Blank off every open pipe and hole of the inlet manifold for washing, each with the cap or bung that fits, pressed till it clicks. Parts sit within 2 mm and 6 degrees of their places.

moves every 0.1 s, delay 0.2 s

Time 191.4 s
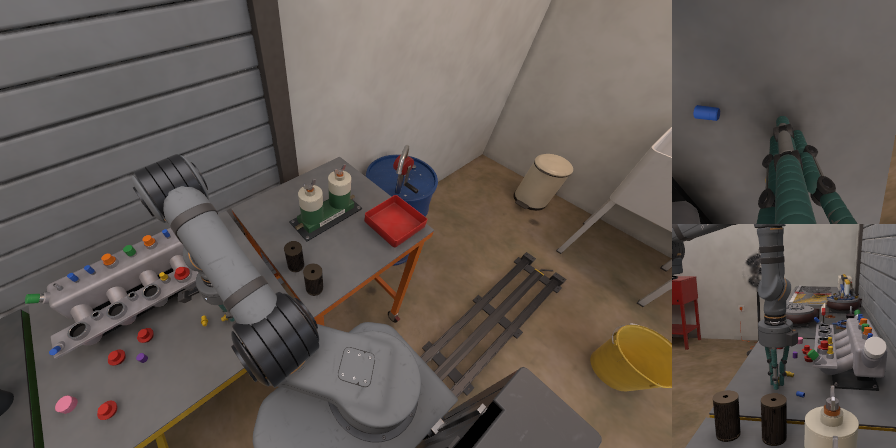C550 R422716345495600497592503460016e434585338

R500490500
R498482500502498500500
R495476500507495500500
R491475501513491500500
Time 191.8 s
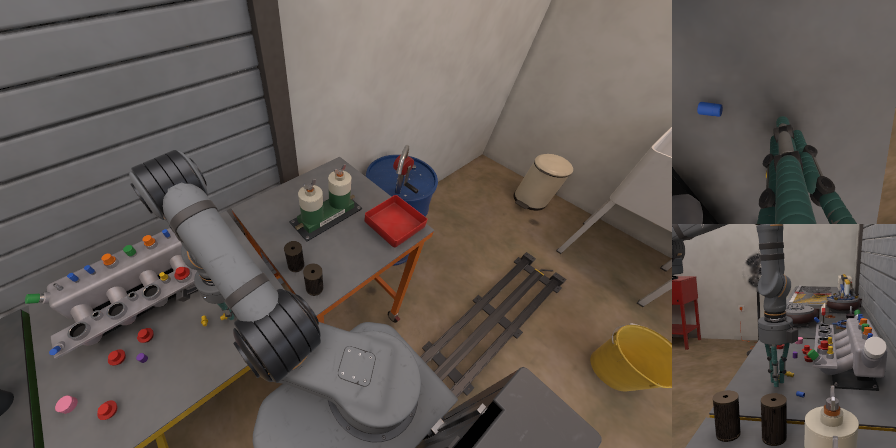C550 R421712345495600498592504461015e434580337

R487477501518488499500
R484481500521486498500
R482483501523486497500
R480484501522487497500
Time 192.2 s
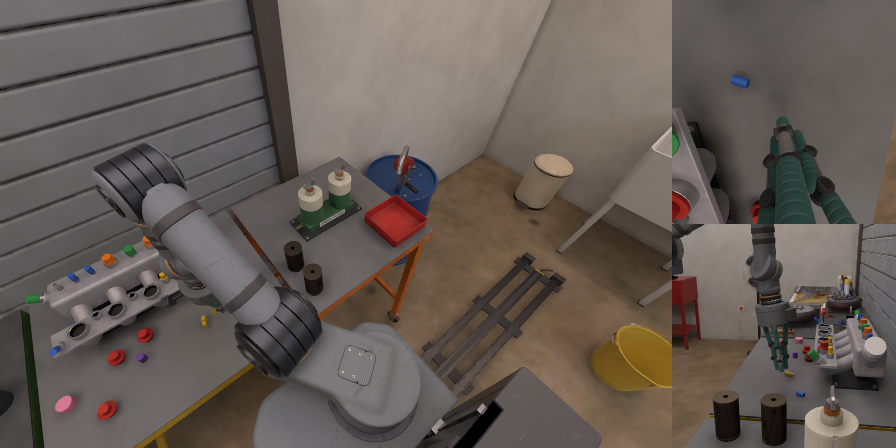C550 R416701345494597521597511479015e430572323

R478484501522488497500
R478485501521489496500
R477485501520490496500
R476485501520490497500
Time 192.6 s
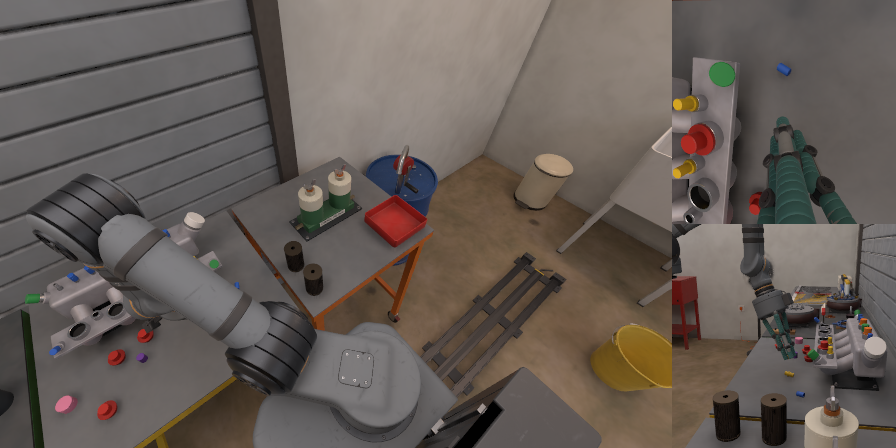C550 R407694346492586550600509501015e422572306

R475485500519490497500
R474486500519490497500
R475487500518490498500
R475487500517489498500
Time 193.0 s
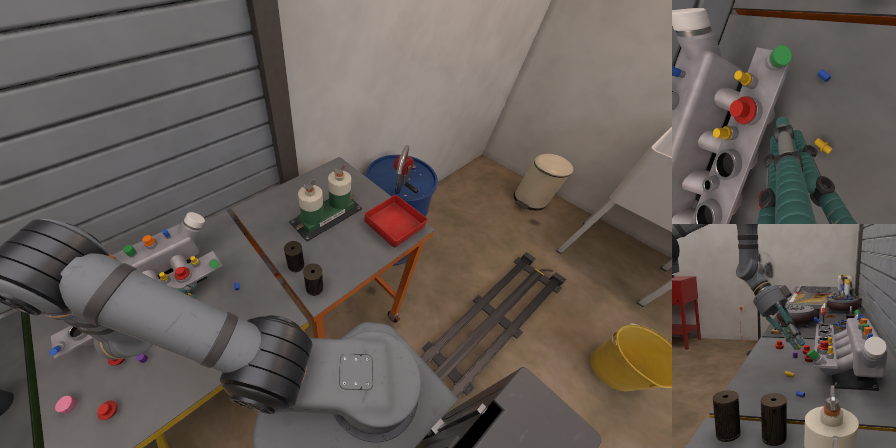C550 R396688346487570570599501517015e415578292

R474487500517489498500
R474487500518488499500
R474487499518488499500
R473488499518487499500
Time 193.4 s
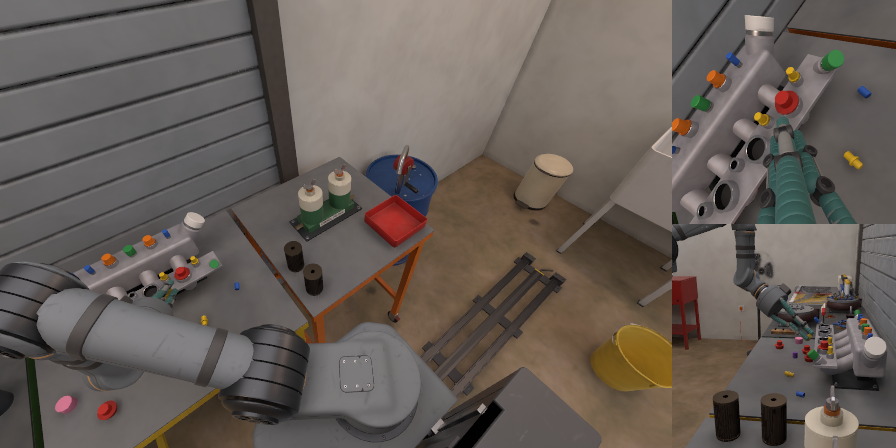C550 R385682347476550583594491532015e410586284

R473489499519487498500
R474490499520486498500
R474490498520486499500
R474492498521486498500
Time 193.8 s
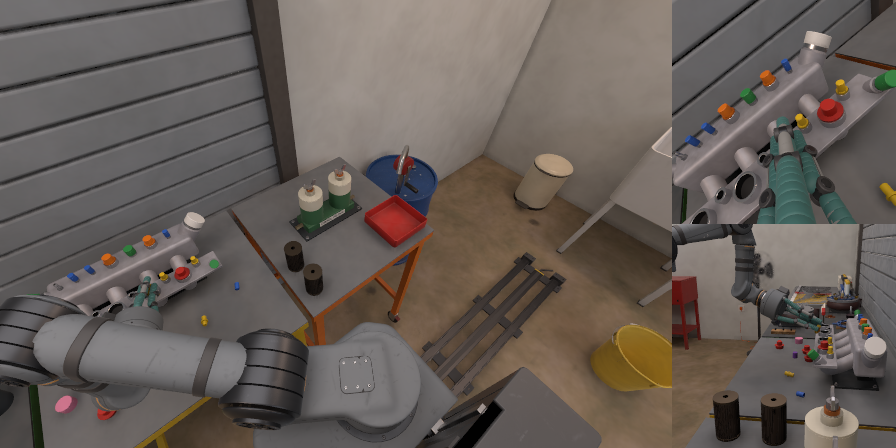C550 R373677346461527588586477546015e405598281

R475495499523487498500
R478501499522488498500
R483508499518491498500
R489512499513494498500
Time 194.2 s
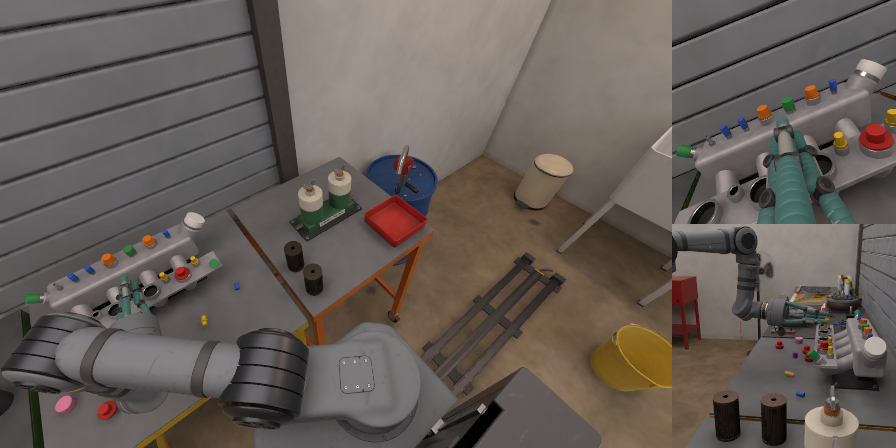C550 R363675345445500583575458550015e403616284

R495514500506497499500
R499511500
R501505500
hold
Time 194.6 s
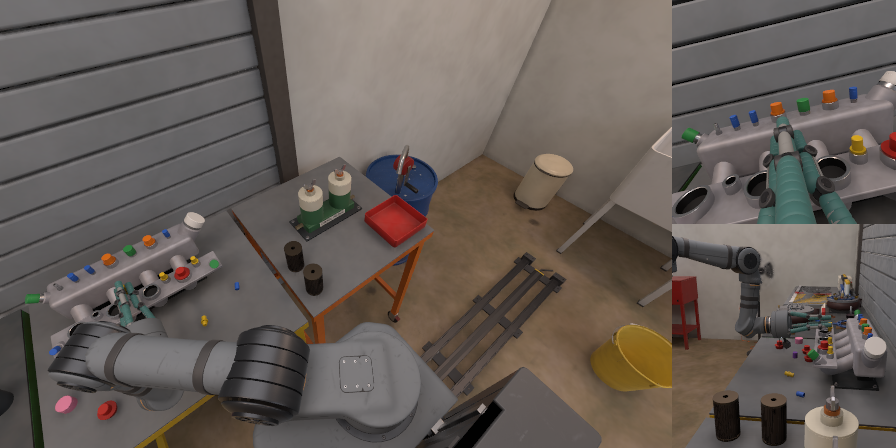C550 R360680345440491580572451549015e405628286

hold
hold
R500501501
R500503501499500502500
R500505501
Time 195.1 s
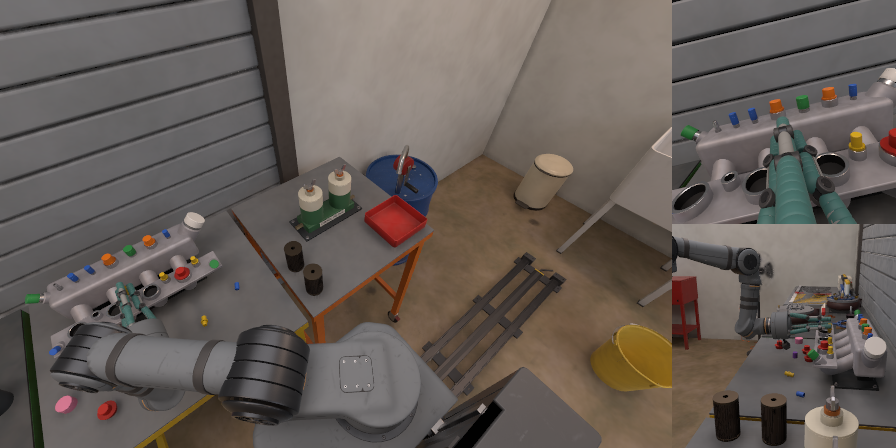C550 R360680345440492580572451549015e405628286

R500506501499500501500
R500506500
R500506500
R500506500
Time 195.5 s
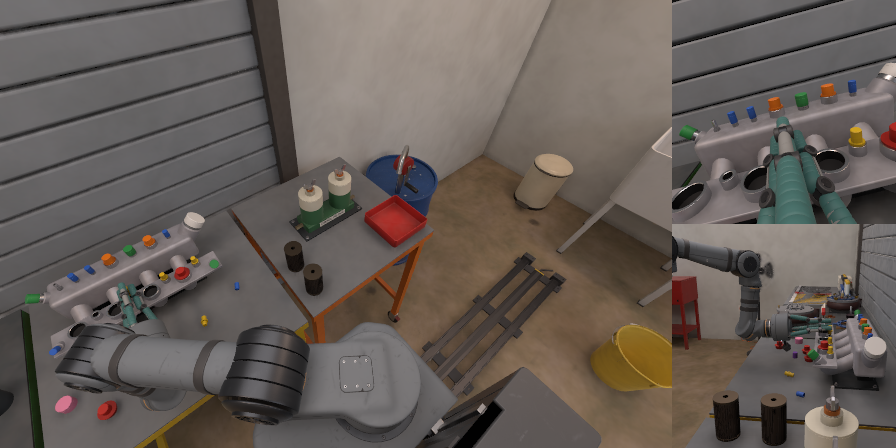C550 R360682346440491580573453549015e405630286

R500506500
R500507500
R499509500
R499510500
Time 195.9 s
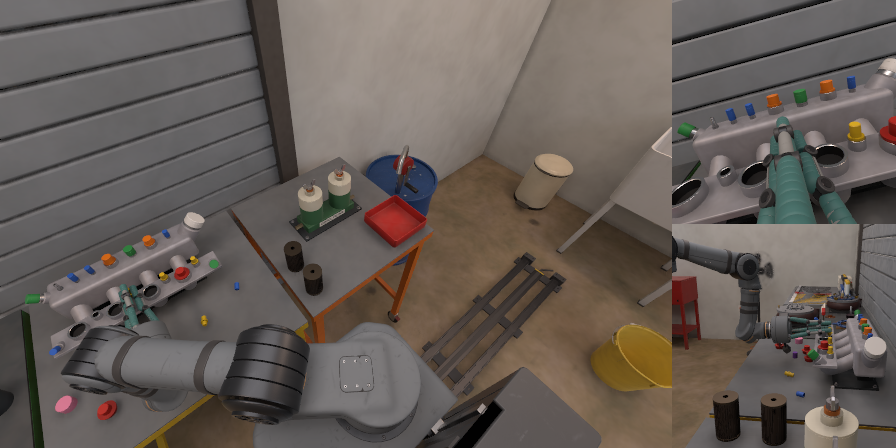C550 R359684346441491580573453549015e405632287

R500512500
R499514500
R499515500
R500517501
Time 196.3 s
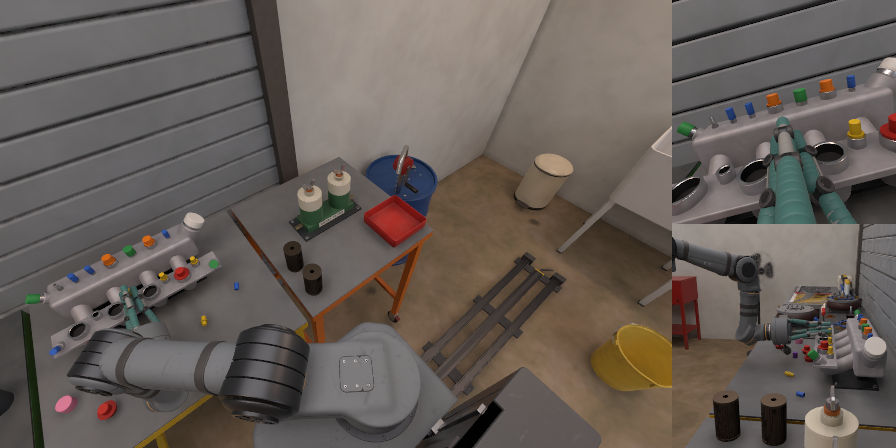C550 R359685346441489580574453548014e405635287

R500517501
R500519501
R497503502499500499500
hold
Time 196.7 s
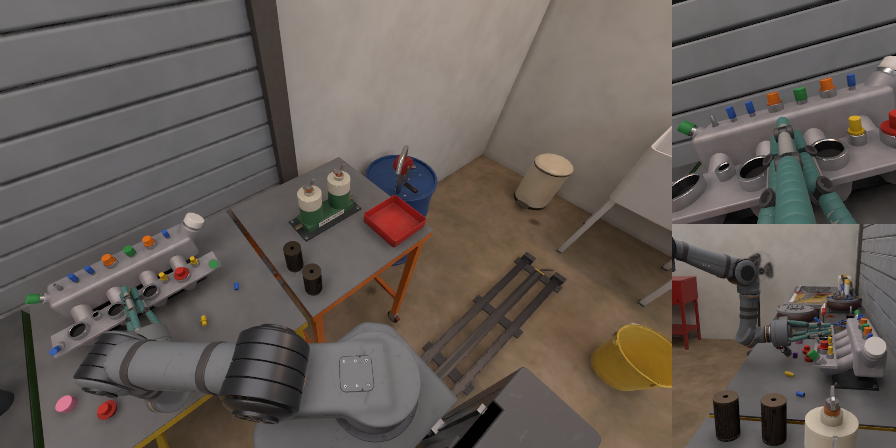C550 R358686346441487580575453548014e405638287

hold
hold
hold
hold
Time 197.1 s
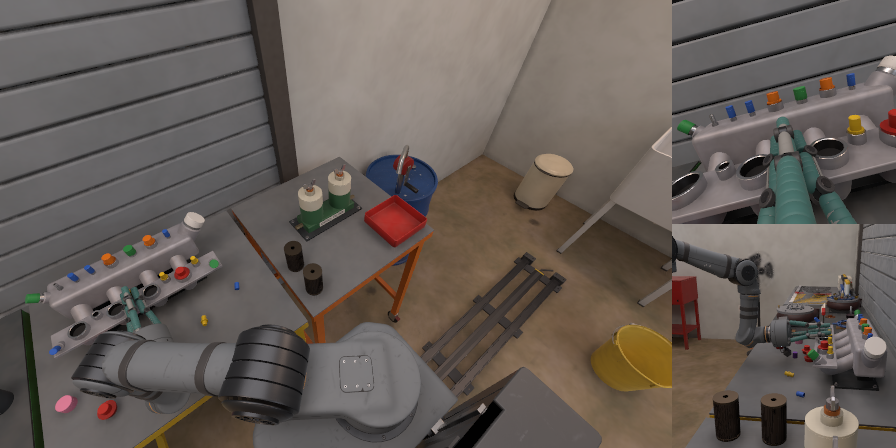C550 R359686346441488580574453548015e406636287

R497501502
R497500502
hold
hold
R499501500
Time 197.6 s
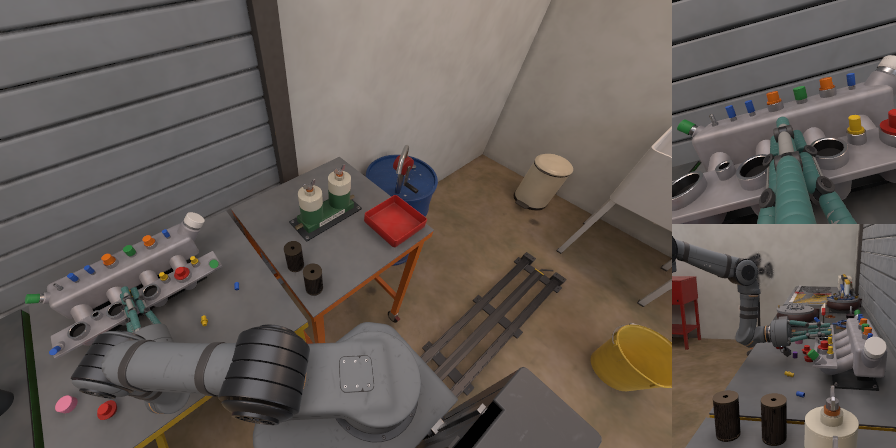C550 R360686345441488580574453548015e406636286

hold
hold
hold
R500500500
hold
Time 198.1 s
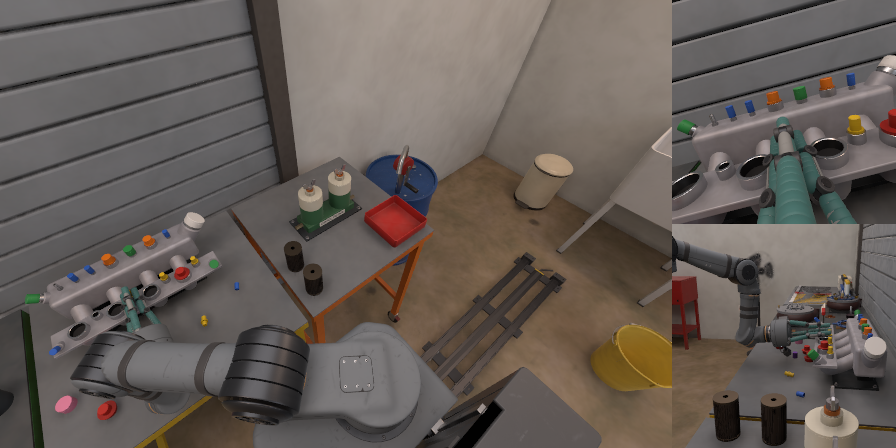C550 R360686345441488580574453548015e406636286

hold
hold
R500500500500500500510
R500500500500500500508
hold
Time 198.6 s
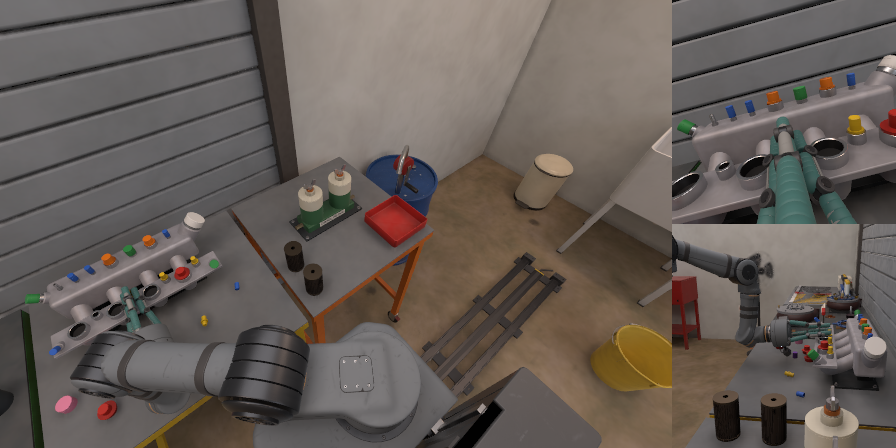C550 R360686345441488580574453548015e406636286

hold
R500499500
R500493500
R499485499500500499500
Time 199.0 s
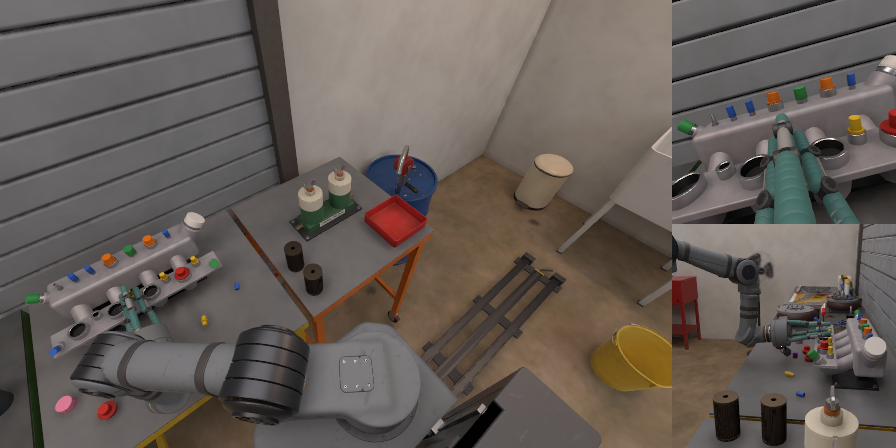C550 R360686345441488580574453548023e406636286

R500478494497499496500
R501477486494498492500
R501485474490497487500
R502495463487495482500
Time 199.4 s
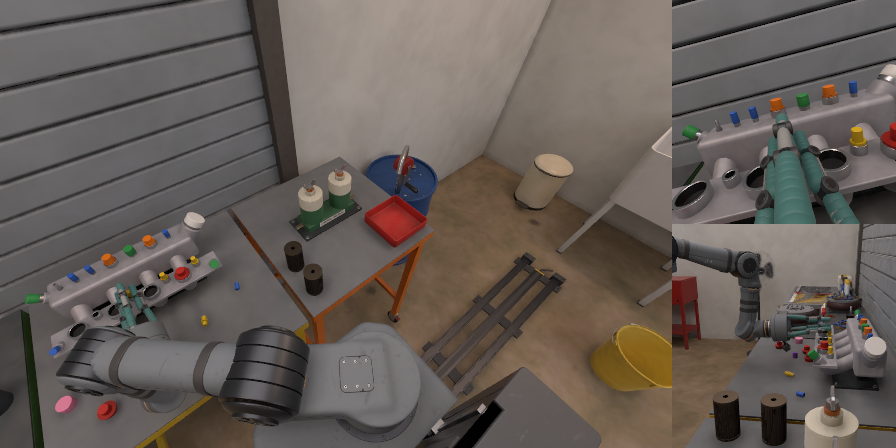C550 R360679343439494579571452551023e404622284

R503503456486494480500
R504509454486494479500
R503512454486493479500
R503514453485492480500
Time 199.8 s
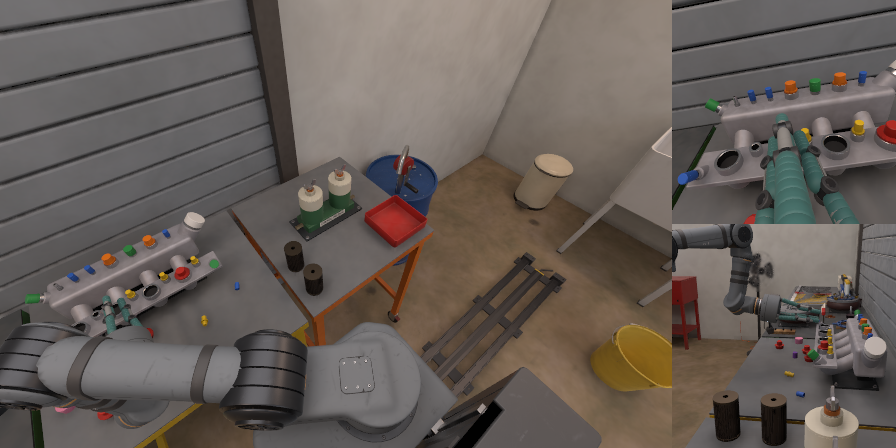C550 R361677327436525572553447566023e406597272

R503515453485491480500
R503516453485490480500
R503518453484490480500
R502519454484490480500
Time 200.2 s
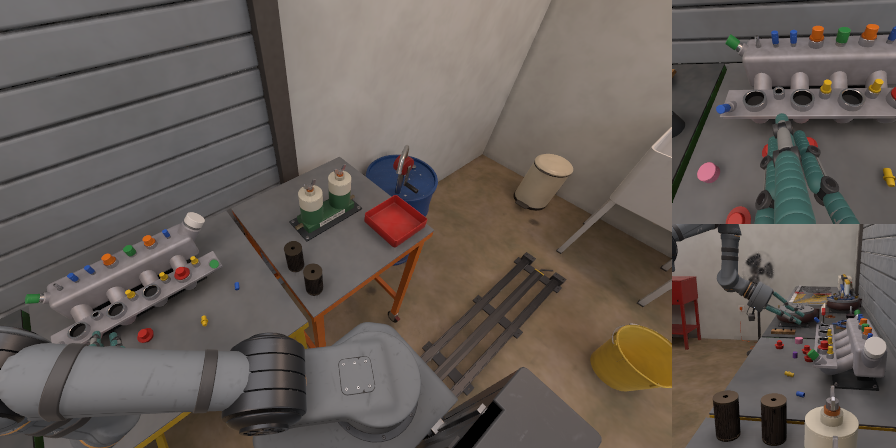C550 R362683307440558556529451582023e413580267

R501521457483489481500
R499523461483489483500
R496524472486490486500
R493523482490492490500
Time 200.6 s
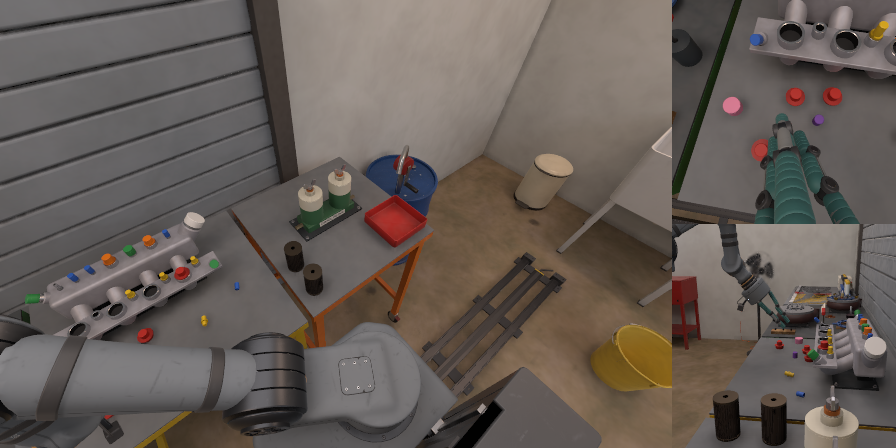C550 R363692288454583531504467594023e416575268

R493519491494496495500
R494513497
R496506500
hold
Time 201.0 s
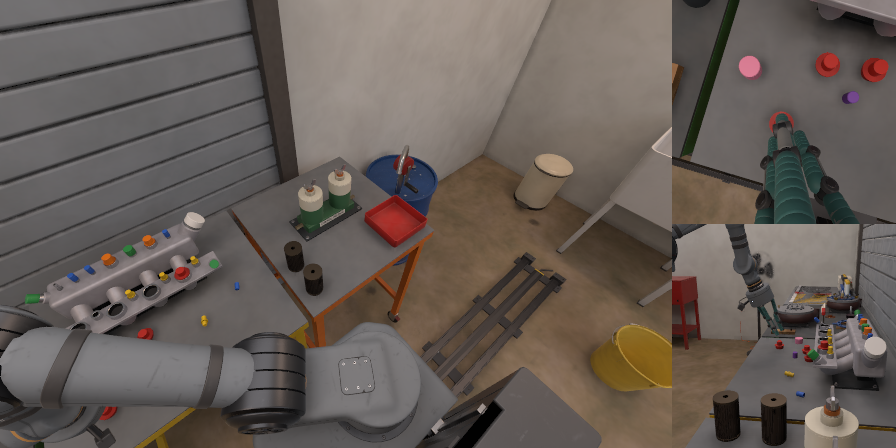C550 R361701281463591517493479597023e413580271

hold
hold
hold
R500500500499500500518
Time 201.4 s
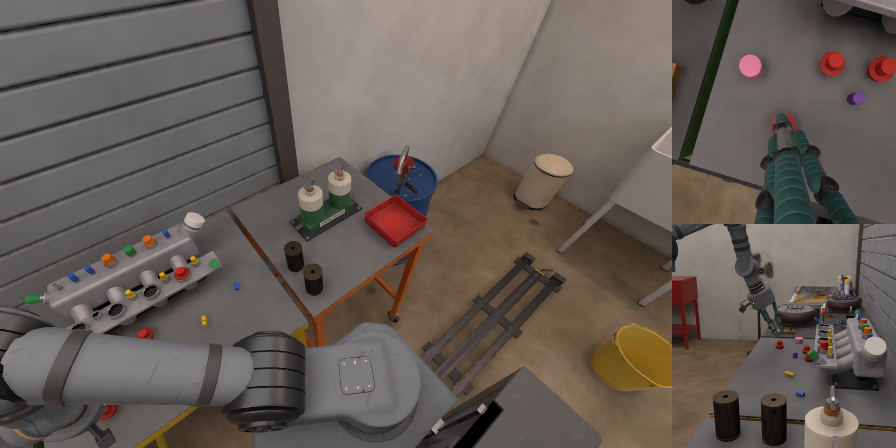C550 R360702281462591516492479598023e412581271

hold
hold
hold
hold
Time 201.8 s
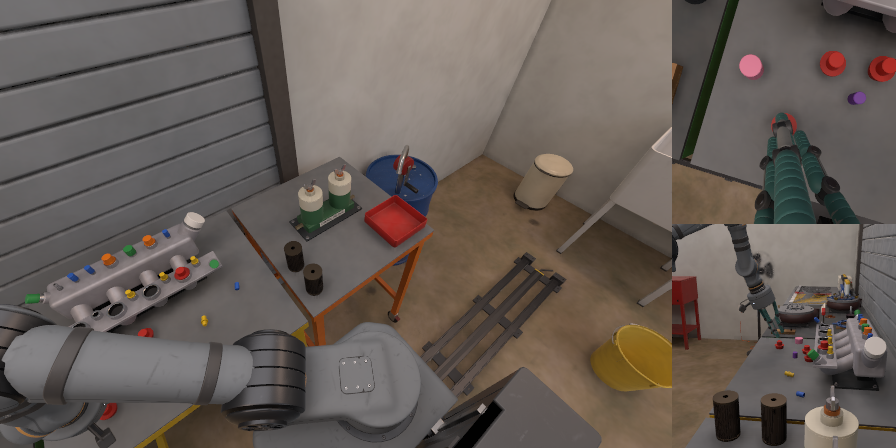C550 R360702281462591515492480598031e412580271

hold
R499502501
R497506501
R495511501
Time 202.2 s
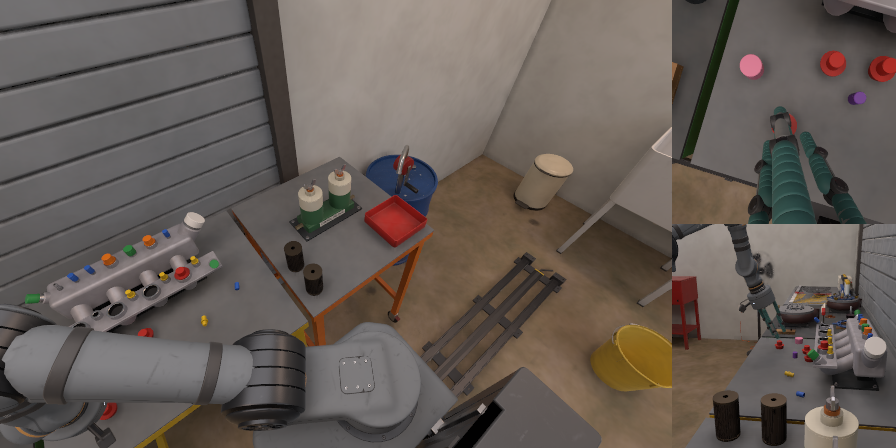C550 R360702281462591515492480598041e412581272

R495512501
R495511502
R495511502
R495511502500499500500
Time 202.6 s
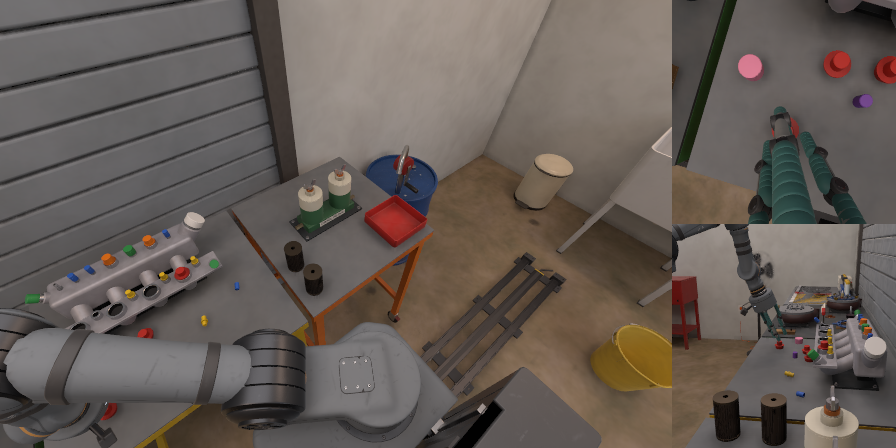C550 R358706282462591516492480598041e410585272

R496508501
R498504500
R499501500
hold
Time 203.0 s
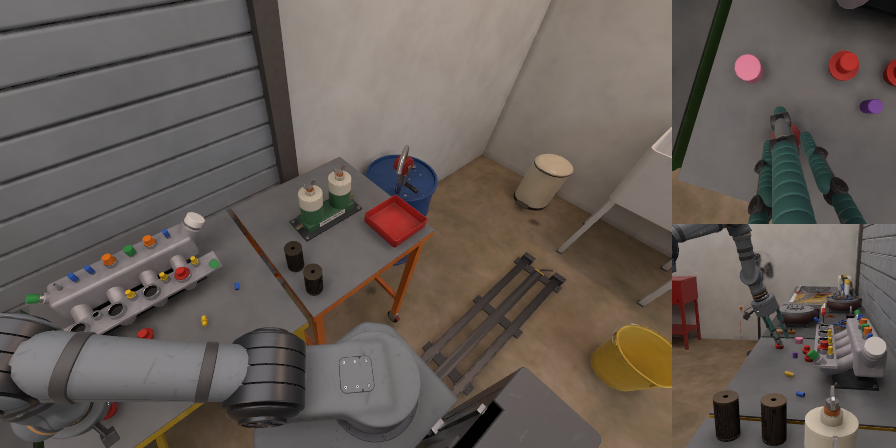C550 R357710283463591515492480598041e408589273

hold
R499500500500500500460
hold
hold
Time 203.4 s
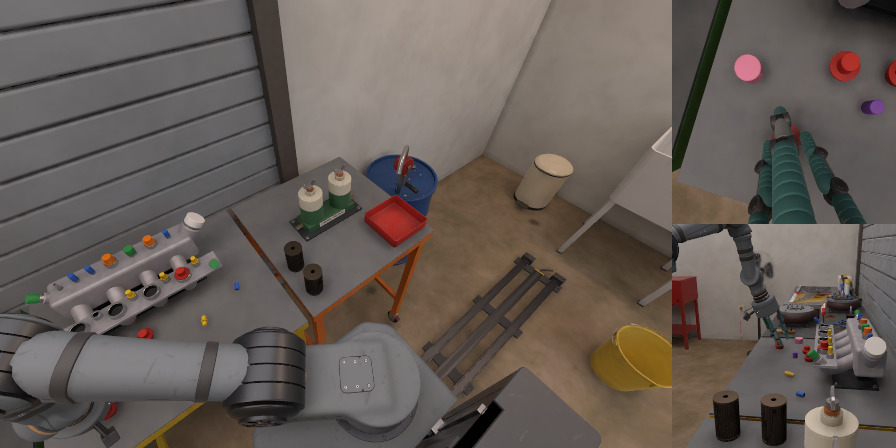C550 R356711283462591515492480598041e408589273

hold
hold
hold
hold
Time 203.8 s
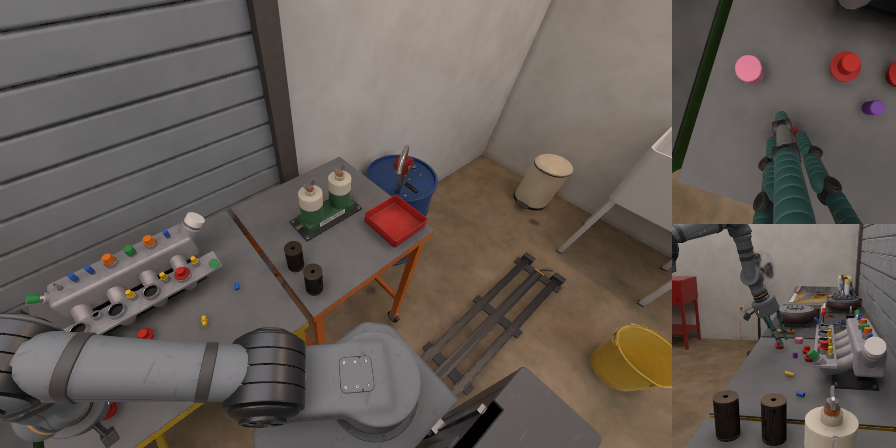C550 R356711283462591515492480598028e408589273

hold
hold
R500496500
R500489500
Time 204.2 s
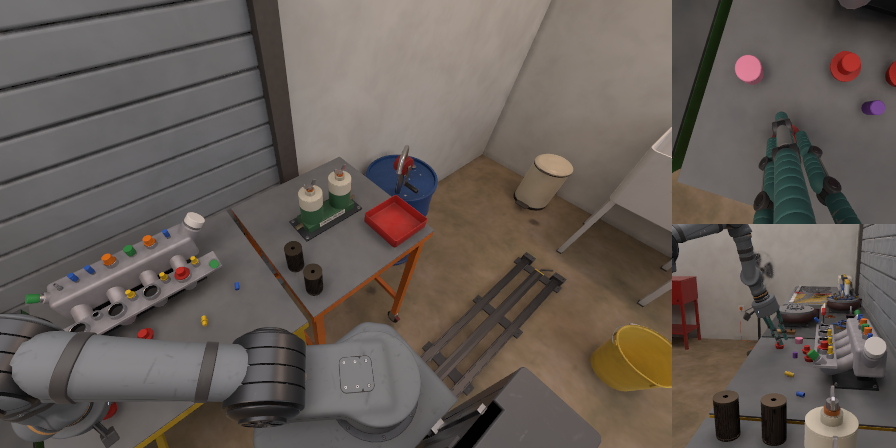C550 R356711283462591515492480598027e408589273

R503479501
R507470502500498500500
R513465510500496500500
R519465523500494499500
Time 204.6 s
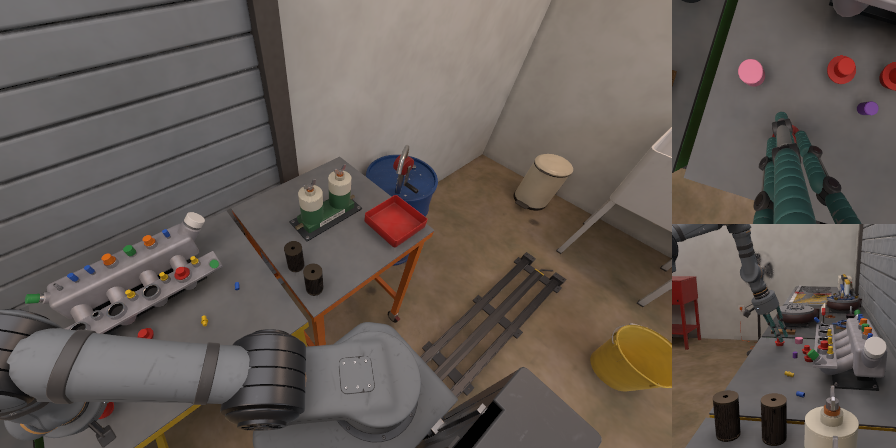C550 R357704283462591515491480598027e412581273

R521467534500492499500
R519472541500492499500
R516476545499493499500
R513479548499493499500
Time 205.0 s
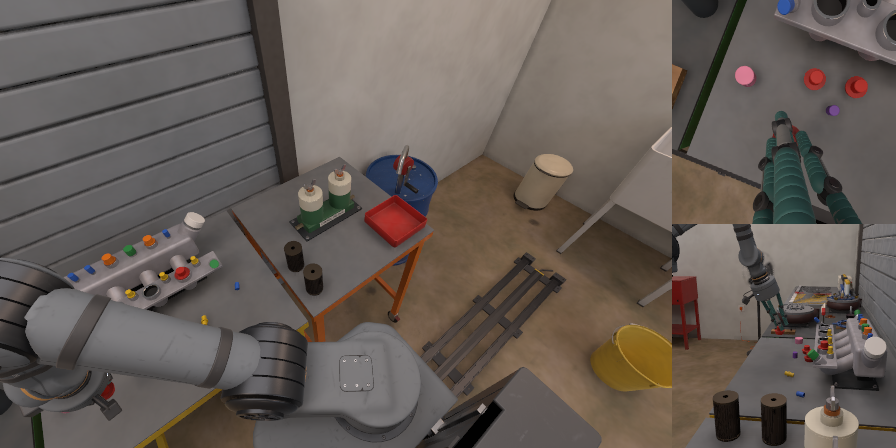C550 R364688294461591512481480596029e422567286

R509480550500493500500
R506482551500493500500
R503484551500493500500
R500486551500493500500
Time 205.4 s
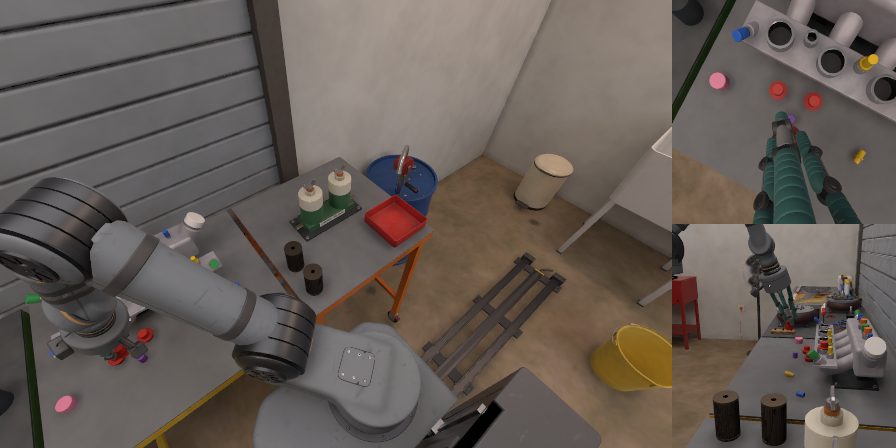C550 R369679314460591507471480594028e432562304

R498489552500493500500
R496494552500493501500
R494502545500494501500
R493510534500495501500
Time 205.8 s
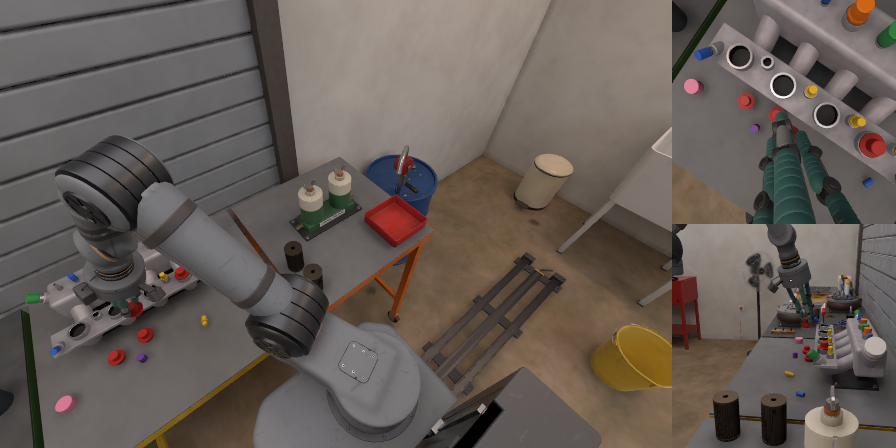C550 R370673337460592502461481590027e437564321

R494515520500497501500
R497515508
R499510502501500501500
hold
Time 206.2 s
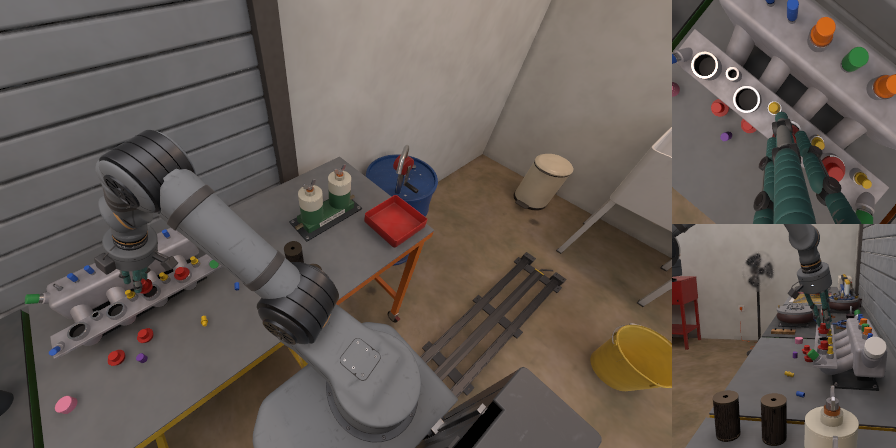C550 R368678350459591499455481587027e436571330

hold
hold
hold
R500501499
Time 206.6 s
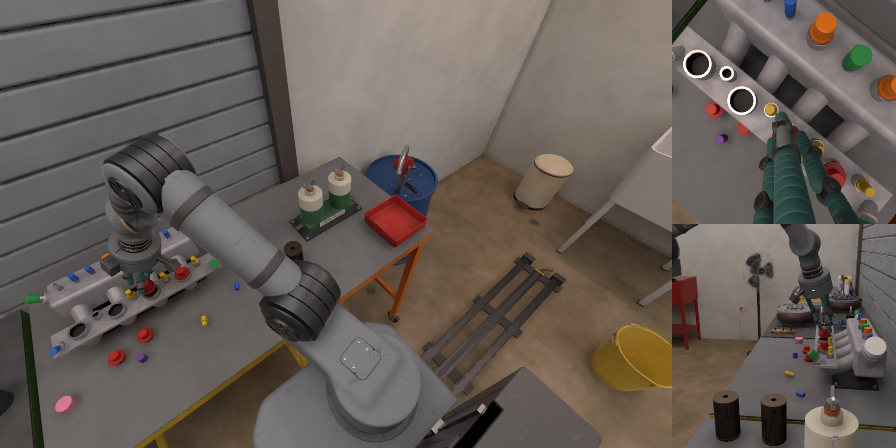C550 R367680350459591500455480587027e435571331

R500502499
R500504499
R500505500
R500506500
R500506500
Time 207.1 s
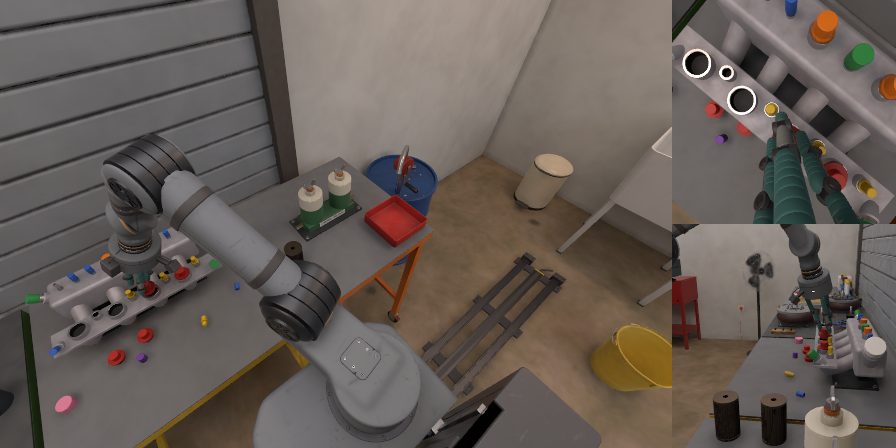C550 R367681350459591500455480587027e435572331

R500506500
R500506500
R500506500
R500505500
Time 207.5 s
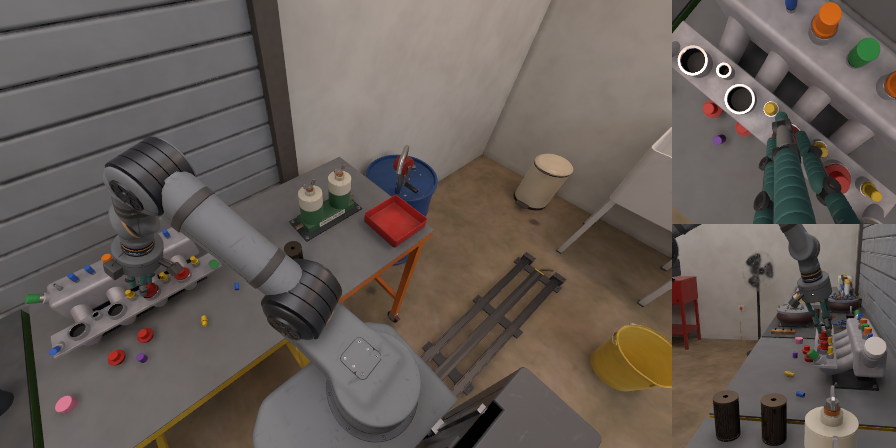C550 R367684350459591500455480587027e434574332

R499507500
R499509500
R499512500
R499514500
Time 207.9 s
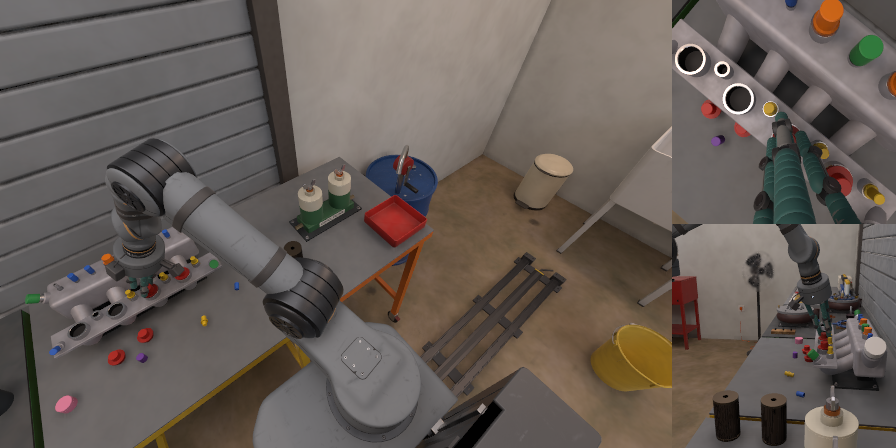C550 R367685350458591500455479587027e433574332

R499516500
R499519500
R497503501500500499500
R498502501
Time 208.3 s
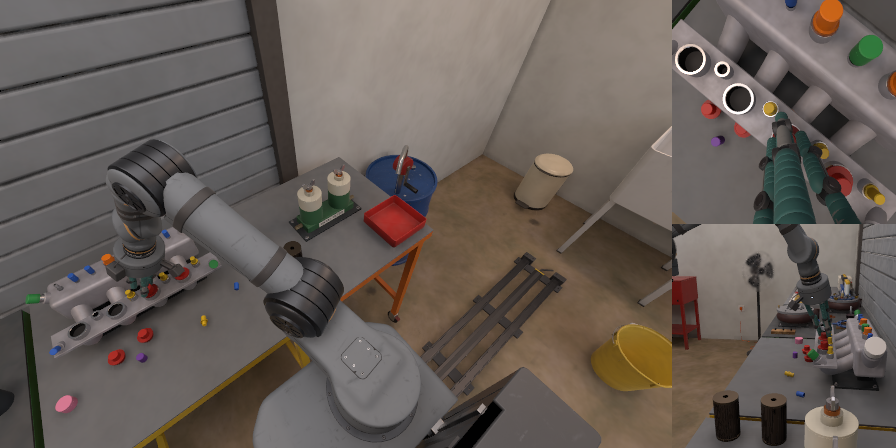C550 R366685351457590500456479587027e432575333

hold
hold
hold
hold
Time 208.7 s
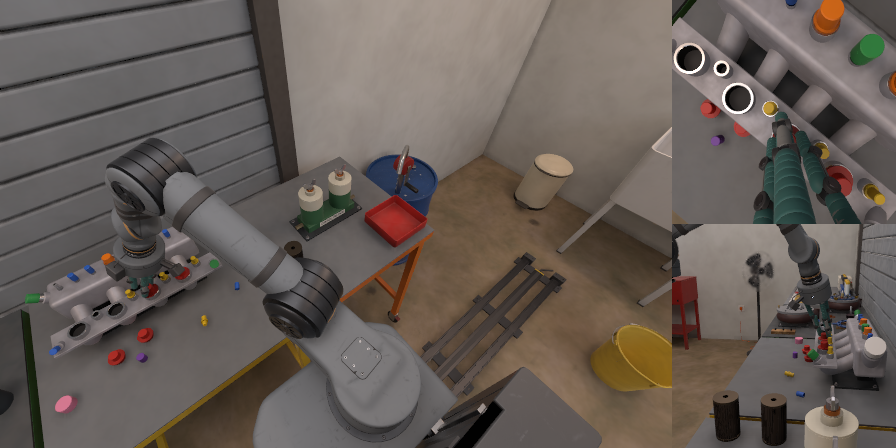C550 R367685350458591500455479587027e433574332

R499501500499500500500
R499500500
hold
hold
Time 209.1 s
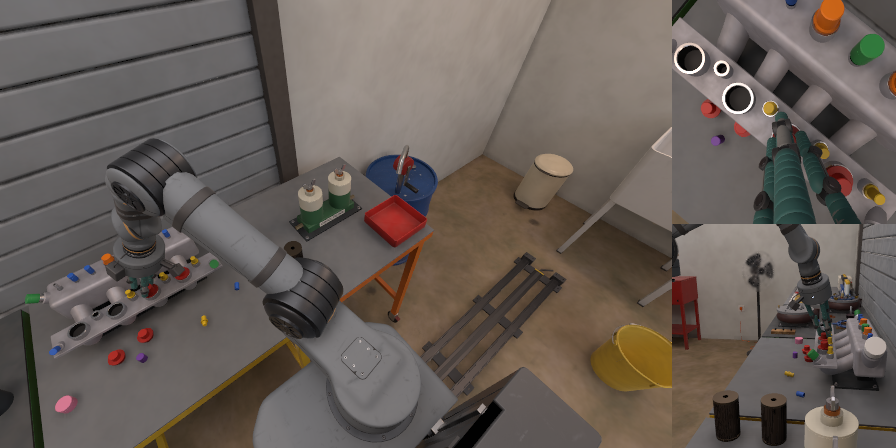C550 R368685350459591500455480587027e434574332

R499500500500500500510
hold
hold
hold
hold
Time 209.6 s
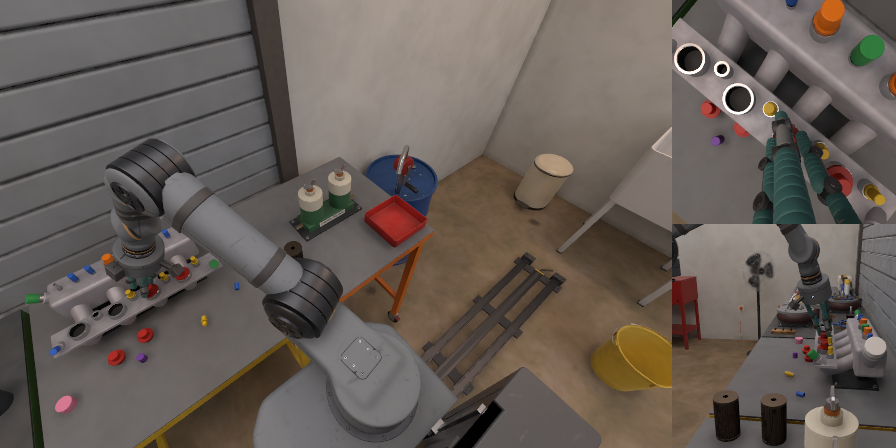C550 R367685350459591500455480587036e434574332

hold
R500496500
R501490500
R505483498500501499500
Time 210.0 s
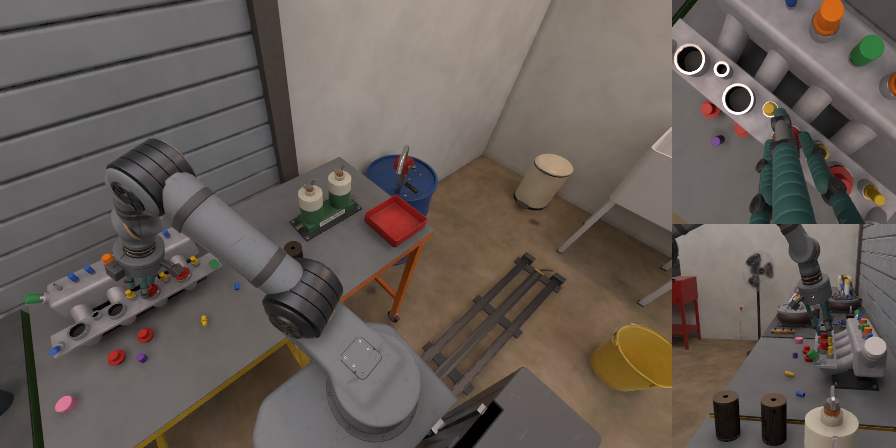C550 R367685350459591500455480587037e434574332

R512477495500502497500
R525481493500503495500
R541493491500505493500
R550506493499506491500
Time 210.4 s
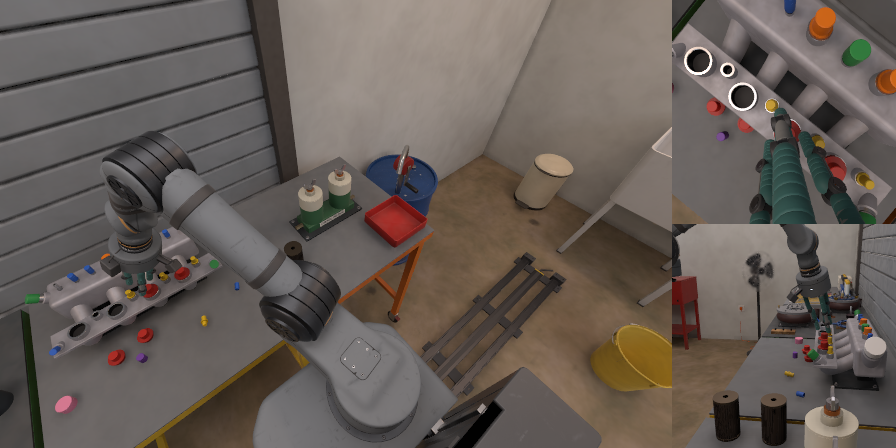C550 R371676348461592501457481588037e439566328

R553514498499506490500
R551519503500506491500
R550522507501506491500
R548525512501506490500
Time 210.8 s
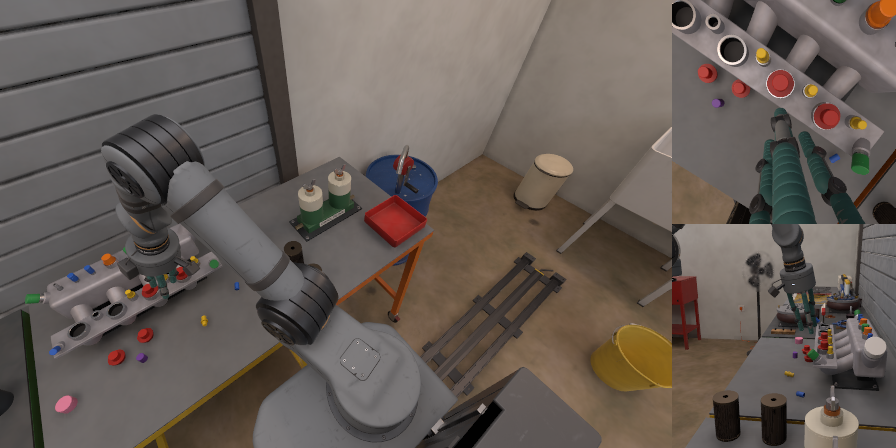C550 R392679346472596503462486592037e444561327

R545528517501507490500
R539531522501507491500
R533534526501506491500
R524534526501506491500
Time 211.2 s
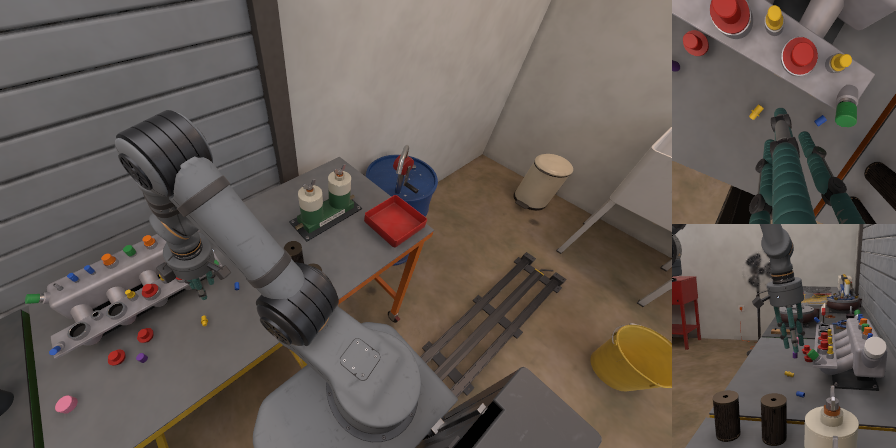C550 R412690352486599506470490595037e443565334

R513531521501505493500
R505525514502503496500
R501519507
R499511503
